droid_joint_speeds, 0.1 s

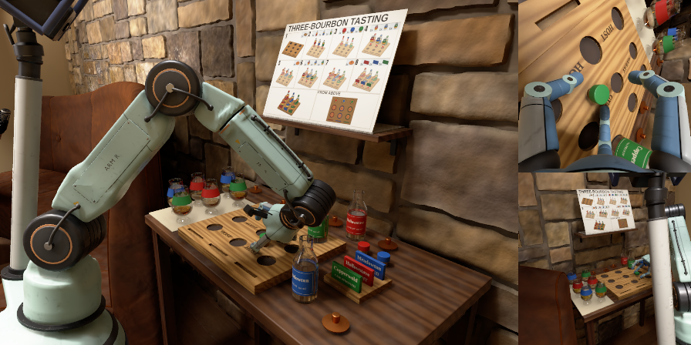R joints 40 25 103 50 83 -86, 393 -118 60, 13 77 -62, 91 16 39, 72, tips 0 -43 146, 41 23 147, -36 21 147. Torso joints 157. Base. Camera -148 -772 486, 60 75 -29, 78 -63 -1

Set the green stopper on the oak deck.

[0.00, 0.00, 0.00, 0.00, 0.00, 0.00, 0.39, 0.000, 0.011, -0.001, -0.032, -0.011, 0.002, 0.000, 0.000, 0.000, 0.000, 0.000, 0.000, 0.00]
